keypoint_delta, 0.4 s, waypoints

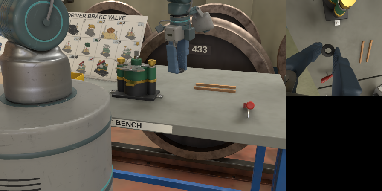R 132 269 1050, 9 99 9, 63 -13 77, 36. Camera 1251, 0 33 94, 100 -1 0

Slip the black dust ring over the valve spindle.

R383426581508499503472501510
